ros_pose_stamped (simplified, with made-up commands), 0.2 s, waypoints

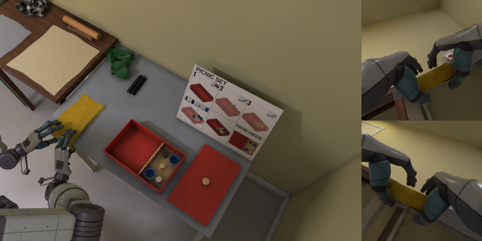R 505 -89 -14, 87 32 -37, 35 12 93, 80, tips 21 8 154, 30 109 155, 6 109 154. L 497 -11 -11, 86 -33 -38, -36 13 -92, 78, tips 22 -9 153, 30 -107 154, 6 -107 155. Base. Camera 328 -809 1287, 38 23 -90, 55 -84 1
right_pose: {position: {x: 0.5049, y: -0.0894, z: -0.0141}, orientation: {x: 0.475, y: 0.678, z: 0.461, w: 0.320}}
right_gripper: {position: 0.0804}
right_thumb: {thumb_x: 0.0214, thumb_y: 0.0080, thumb_z: 0.1538}
right_index: {index_x: 0.0298, index_y: 0.1088, index_z: 0.1548}
right_middle: {middle_x: 0.0057, middle_y: 0.1087, middle_z: 0.1545}
left_pose: {position: {x: 0.4972, y: -0.0110, z: -0.0108}, orientation: {x: -0.473, y: 0.683, z: -0.459, w: 0.313}}
left_gripper: {position: 0.0780}
left_thumb: {thumb_x: 0.0215, thumb_y: -0.0089, thumb_z: 0.1535}
left_index: {index_x: 0.0298, index_y: -0.1071, index_z: 0.1545}
left_middle: {middle_x: 0.0057, middle_y: -0.1075, middle_z: 0.1546}
base: {forward: 0.0000, left: 0.0000, turn_left: 0.000}

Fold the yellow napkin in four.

right_pose: {position: {x: 0.5041, y: -0.0899, z: -0.0051}, orientation: {x: 0.475, y: 0.678, z: 0.461, w: 0.320}}
right_gripper: {position: 0.0739}
right_thumb: {thumb_x: 0.0214, thumb_y: 0.0110, thumb_z: 0.1538}
right_index: {index_x: 0.0298, index_y: 0.1048, index_z: 0.1548}
right_middle: {middle_x: 0.0057, middle_y: 0.1037, middle_z: 0.1545}
left_pose: {position: {x: 0.4972, y: -0.0110, z: -0.0029}, orientation: {x: -0.474, y: 0.683, z: -0.459, w: 0.313}}
left_gripper: {position: 0.0694}
left_thumb: {thumb_x: 0.0215, thumb_y: -0.0139, thumb_z: 0.1535}
left_index: {index_x: 0.0298, index_y: -0.1021, index_z: 0.1545}
left_middle: {middle_x: 0.0057, middle_y: -0.1025, middle_z: 0.1546}
base: {forward: -0.0001, left: 0.0000, turn_left: 0.000}
